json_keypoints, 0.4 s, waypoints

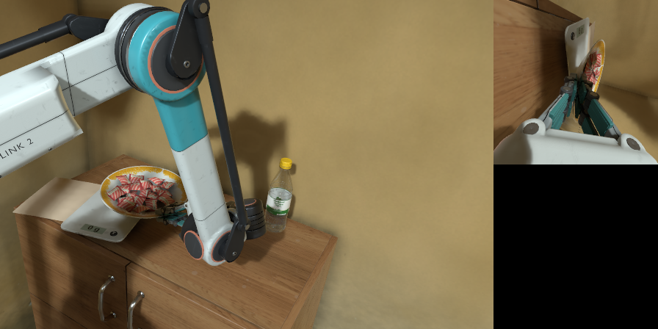R 503 -414 82, 72 57 -40, 37 17 91, 5. Camera -305 -297 659, 83 -32 -46, -30 -95 12
{"arm": {"points": [416.9, -482.3, 129.3, 498.9, -416.4, 70.2, 508.1, -412.1, 93.2]}}

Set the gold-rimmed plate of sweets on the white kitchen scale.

{"arm": {"points": [425.8, -470.6, 127.7, 508.1, -402.7, 71.7, 515.3, -399.3, 90.1]}}
